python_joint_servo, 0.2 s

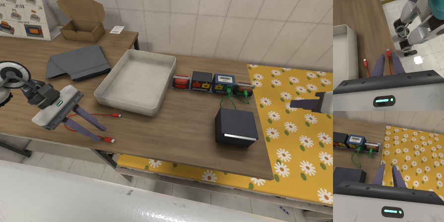R joints 84 85 -88 130 -124 60 54, 491 -349 140, 64 0 -76, 0 -100 0, 28. L joints -7 66 5 118 -83 88 -71, 318 286 46, -6 -52 -85, -99 12 0, 28. Torso joints 333. Base. Head 11 54. Camera 141 14 491, 57 11 -81, 19 -98 0
right.servo_j([1.472, 1.478, -1.541, 2.261, -2.168, 1.053, 0.944])
right.gripper.move(0.028)
left.servo_j([-0.129, 1.146, 0.085, 2.063, -1.445, 1.544, -1.239])
left.gripper.move(0.028)
torso.move(0.333)
base.move(0.000, 0.000, 0.000)
head.move(0.190, 0.951)

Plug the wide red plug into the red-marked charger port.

left.servo_j([-0.121, 1.132, 0.051, 2.066, -1.471, 1.527, -1.236])
base.move(0.000, 0.000, 0.001)
